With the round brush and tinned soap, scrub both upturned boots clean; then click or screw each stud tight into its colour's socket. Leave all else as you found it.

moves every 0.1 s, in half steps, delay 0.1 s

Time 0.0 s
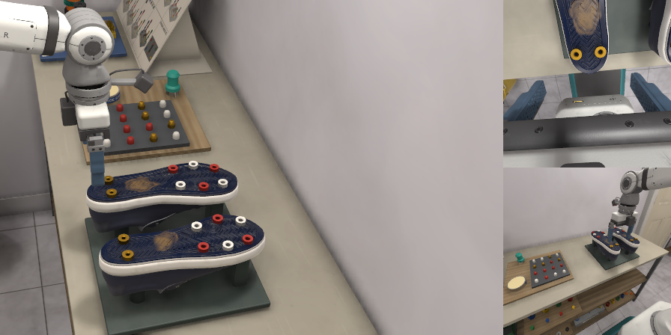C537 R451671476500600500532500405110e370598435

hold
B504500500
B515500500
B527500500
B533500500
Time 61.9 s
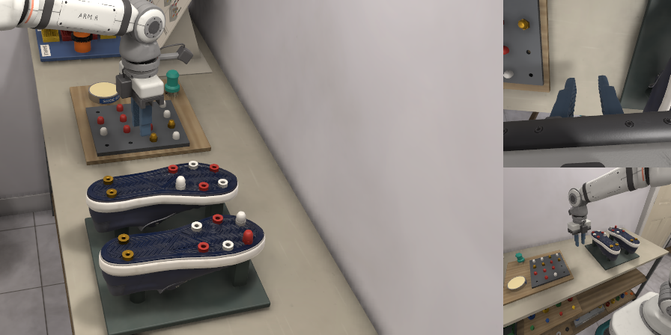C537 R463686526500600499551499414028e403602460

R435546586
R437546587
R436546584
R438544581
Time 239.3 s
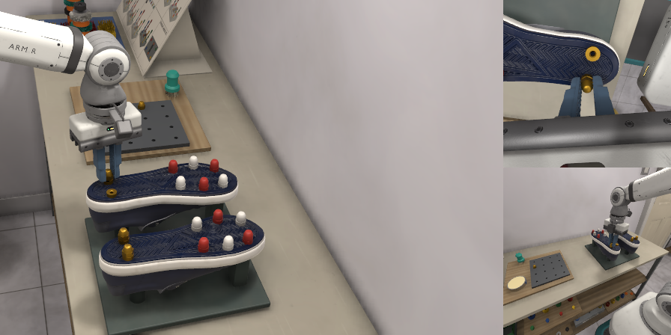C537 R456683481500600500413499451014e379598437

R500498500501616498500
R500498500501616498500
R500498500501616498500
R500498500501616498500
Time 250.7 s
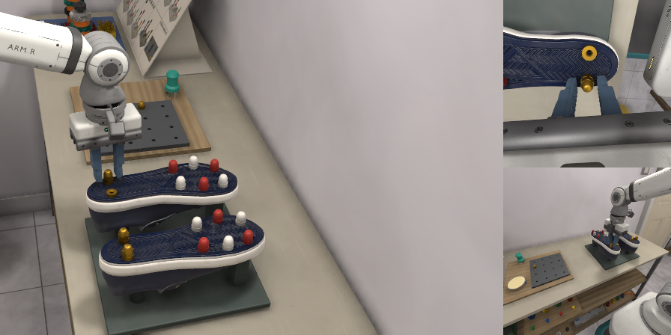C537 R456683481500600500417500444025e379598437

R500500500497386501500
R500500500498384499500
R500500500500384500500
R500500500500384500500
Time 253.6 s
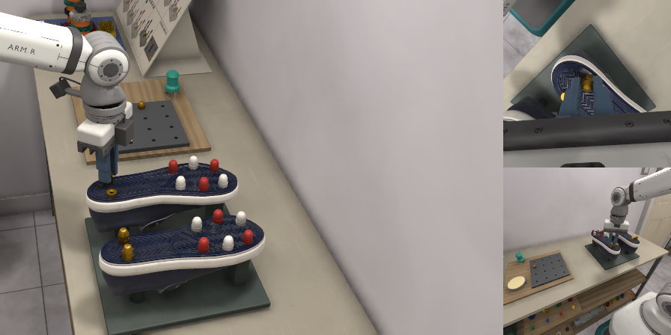C537 R456683481500600500532500595014e379598437

R500500500500612500500
R500500500500616500500
R500500500500616500500
R499500502500618500500
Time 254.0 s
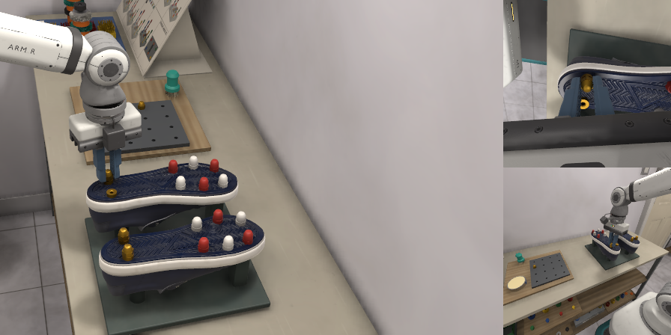C537 R456683481500600500589500546014e379598437

R499500502500618500500
R500500500500618500500
R500500500501616498500
R502500501501616498500
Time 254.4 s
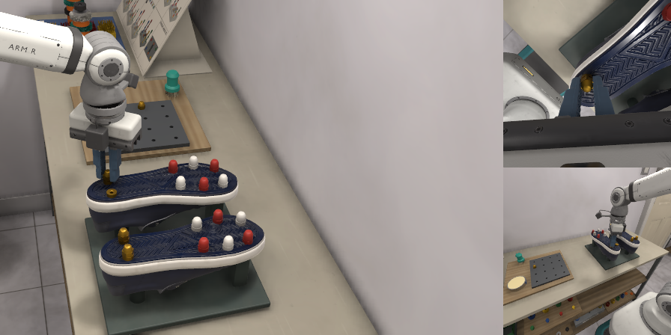C537 R456683481500600500594500467014e379598437

R502500501501618498500
R502500501501618498500
R502500501501618498500
R502500501501616498500
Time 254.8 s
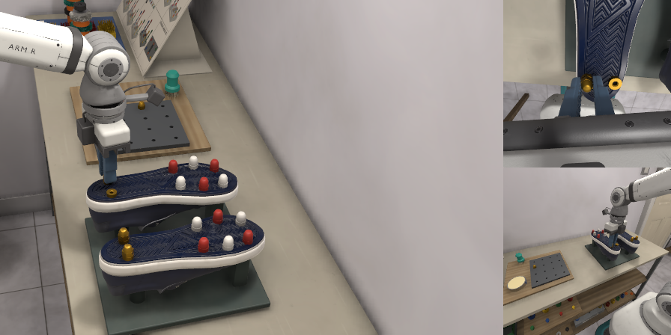C537 R456683481500600500540500409014e379598437

R502500501501616498500
R502500501501618498500
R502500501501618498500
R502500501501612498500
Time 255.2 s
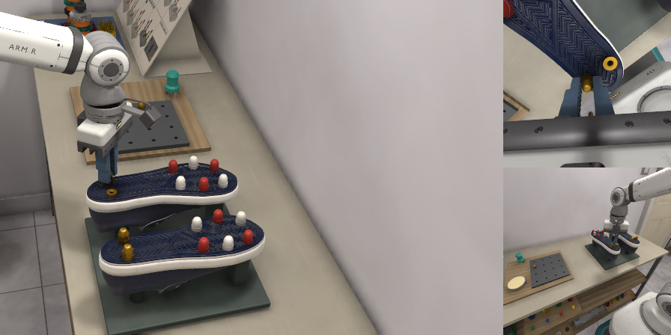C537 R456683481499600500461500408014e380598437

R502500501501588498500
R500500500501562498500
R500500500501544498500
R500500500501536498500
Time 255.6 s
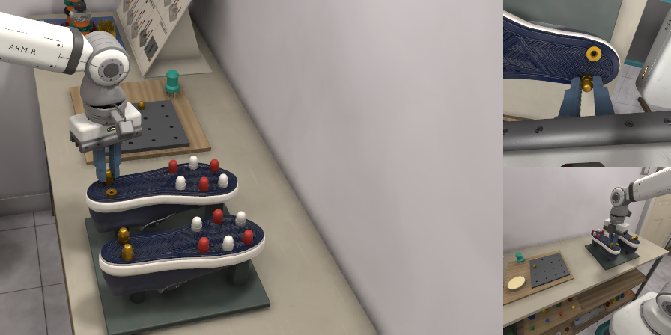C537 R456683481500600500418500443014e379598437

R500500500500534500500
R500500500500532500500
R500500500500524500500
R500500500500498500500
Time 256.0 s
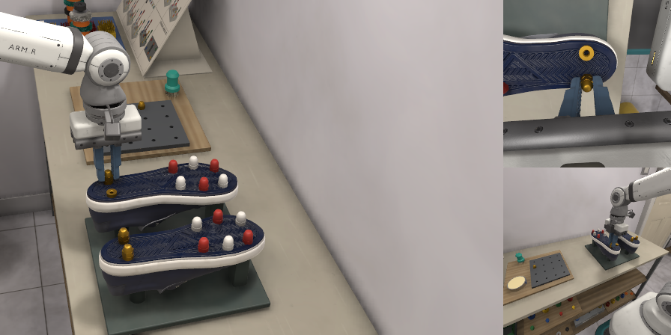C537 R456683481500600500407500462014e379598437

hold
hold
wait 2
R500500500500500500513
hold
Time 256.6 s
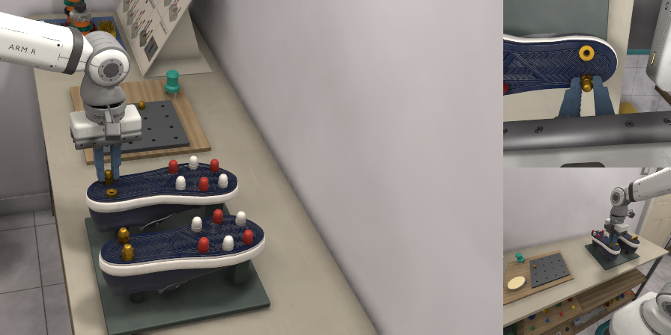C537 R456683481500600500408500460014e379598437

hold
hold
R500498500
R500484500
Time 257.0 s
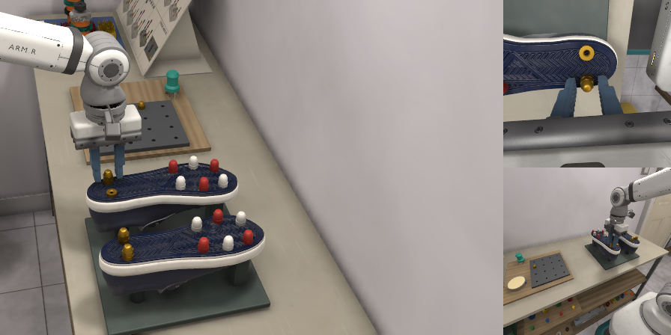C537 R456683481500600500408500460027e379598437

R499464502
R498456526500488500500
R500460558500474500500
R501482589500464500500
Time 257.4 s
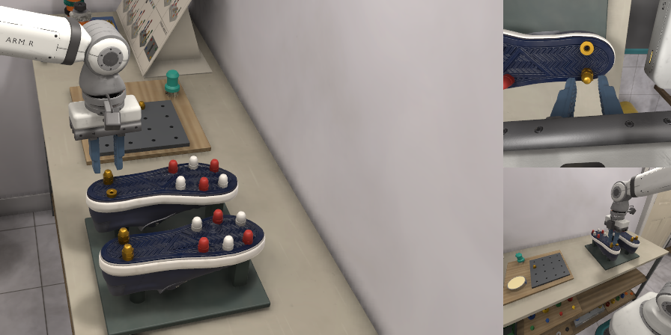C537 R456677483500600500409500458027e379598437

R500504605500460500500
R499522611500460500500
R501532612500462500500
R500534609502462501500
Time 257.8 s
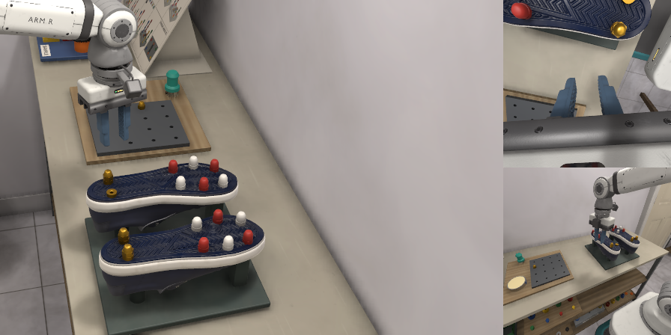C537 R456677502500600499424500435027e388598443

R500536609502460501500
R500536609502460501500
R500536609500462500500
R500534609502462501500
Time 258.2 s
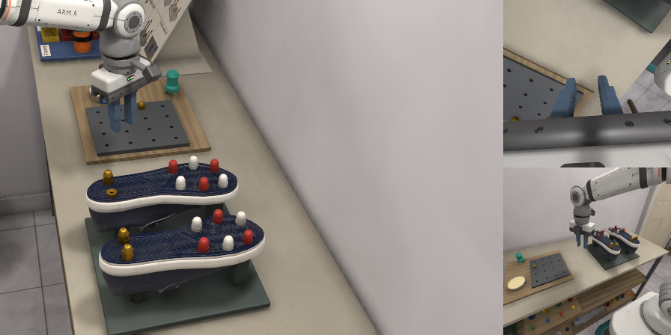C537 R456684524499600499444499417027e398601457

R500534609503462499500
R498536608503462499500
R498536608500462500500
R501536607500462500500
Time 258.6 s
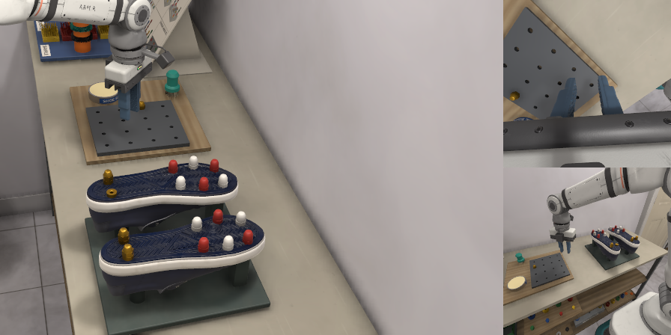C537 R456691546500600500468500405027e406606473

R501534607502460501500
R499534606503460499500
R499534606502462501500
R499534602500462500500
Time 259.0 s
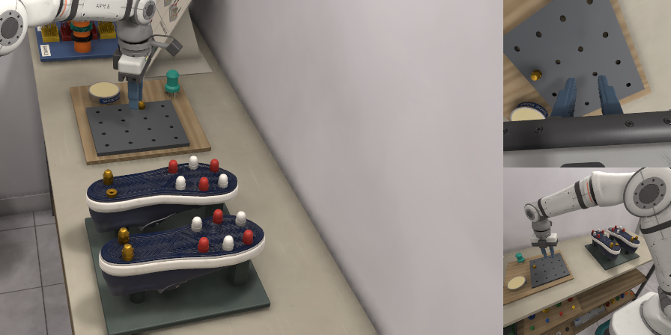C537 R456697568500600500495500400027e412616490

R500532591500462500500
R499528566501462498500
R501524538503464499500
R501514516503474499500
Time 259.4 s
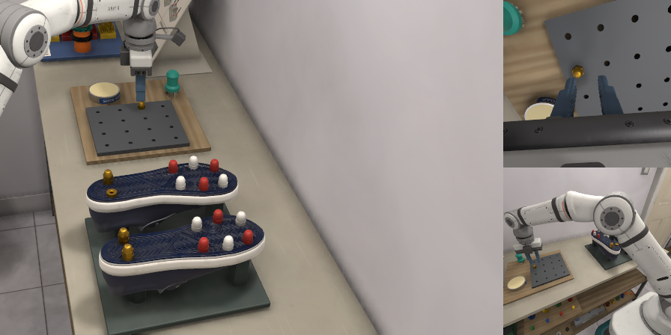C537 R456704586500600499522499402027e416629505

hold
R500502500500498500500
hold
R500500500
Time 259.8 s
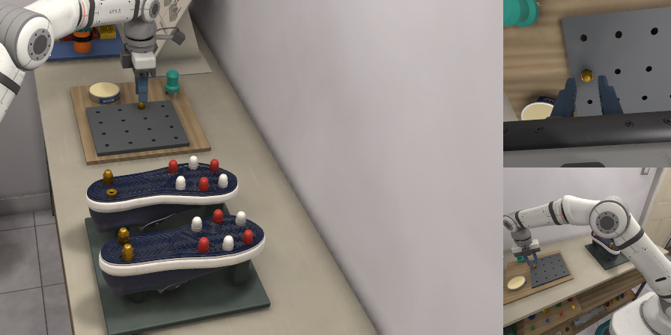C537 R456706588500600500533500406027e416631506

R500506500
R500524500
R500536500
R500534500
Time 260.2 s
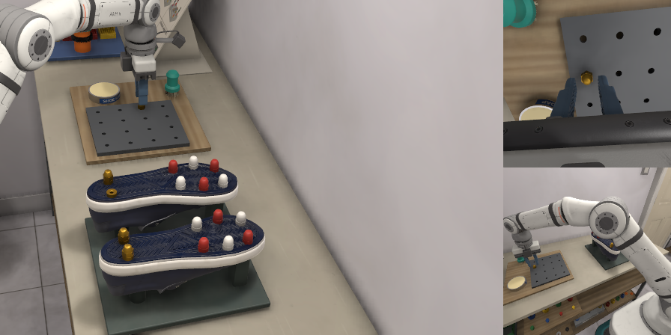C537 R456709588500600500533500406027e416632507

R500520500
hold
R500502500
hold
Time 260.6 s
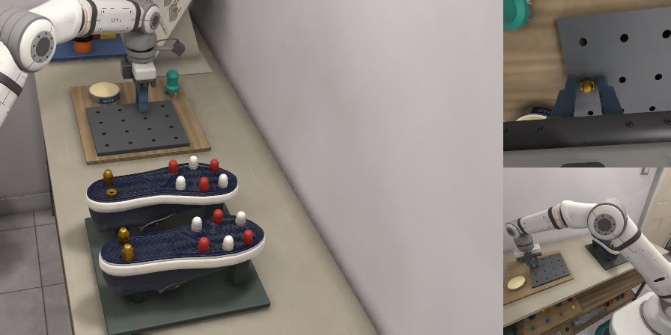C537 R456713588500600500533500406027e417633508

hold
R500498500500500500472
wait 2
R500500500
hold
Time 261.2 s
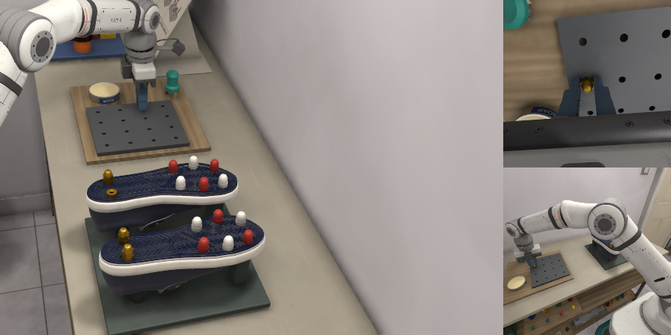C537 R456713588500600500533500406015e417633507

hold
hold
R500488500
R501470498500498500500
R500452478500486500500
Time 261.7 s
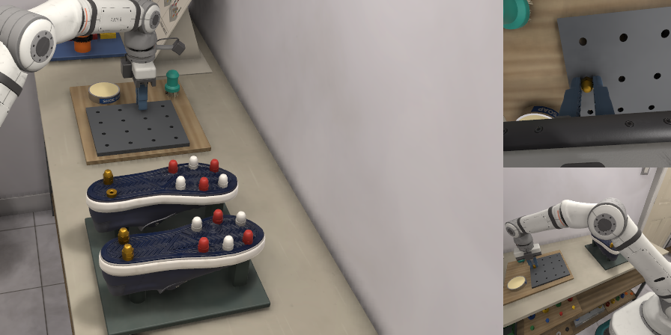C537 R456712589500600500533500406014e417632507

R502444452500472500500
R502444423500462500500
R502452405500460500500
R503460394499460502500
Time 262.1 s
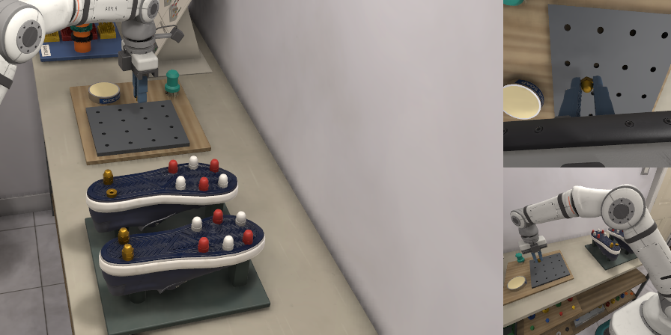C537 R456701578500600500551500414014e415624499

R504462393499460502500
R504462393498460499500
R504462393498460499500
R504460393498460499500
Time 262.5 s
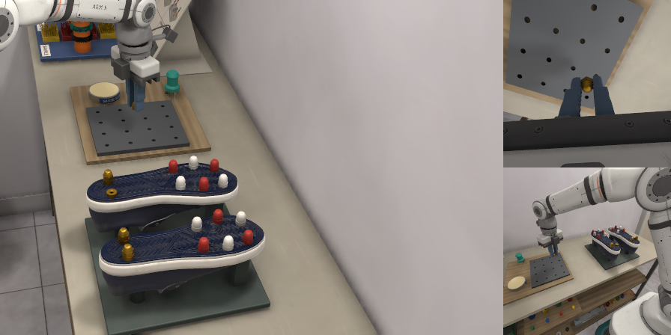C537 R457694556500600501573500432014e410612482

R503462394497460501500
R503462394497460501500
R503462394498460499500
R504462393498460499500
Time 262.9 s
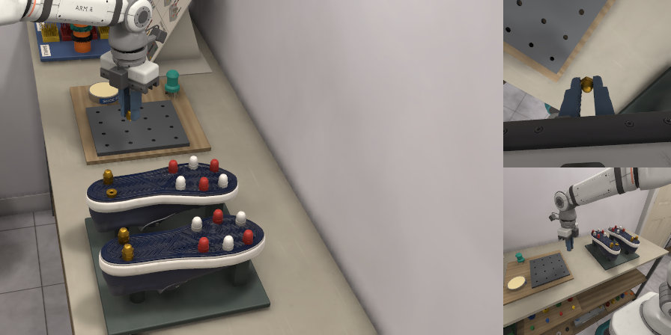C537 R458686534500600500589500455014e404604466

R504460393498460499500
R506462394499460502500
R506462394499460502500
R504466393498458499500
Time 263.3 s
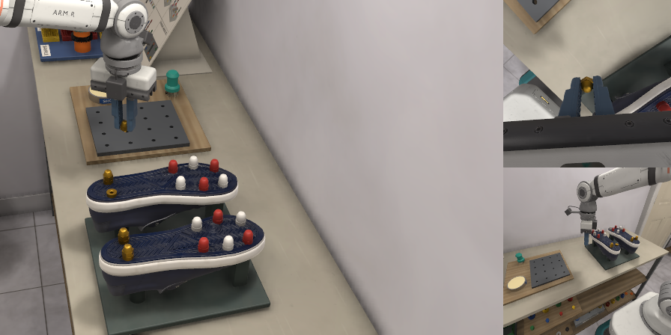C537 R458678513499600501598501482014e395599451

R502470392498458499500
R503480390498460499500
R506488389498460499500
R506496394497460501500
